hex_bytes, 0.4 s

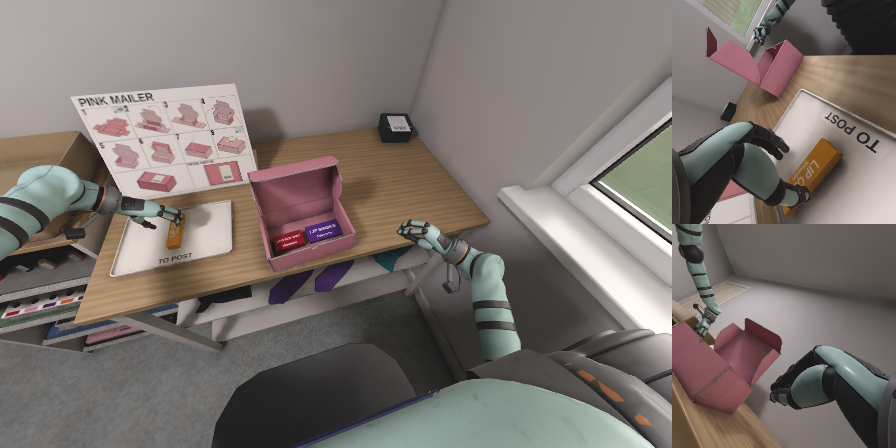R 189 478 330, -74 47 48, -39 -88 26, 0, tips 12 35 105, 17 43 106, 4 42 105. L -450 507 362, -5 98 17, -96 0 -27, 48, tips 13 -9 105, 18 -70 105, 3 -69 106. Base. Camera 1368, 3 80 59, 100 -3 0

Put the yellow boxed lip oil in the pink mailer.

800800800800800800FFF8008008008008008008008008008287FF8D87FE8017F2683800800800800800800800800800800800800
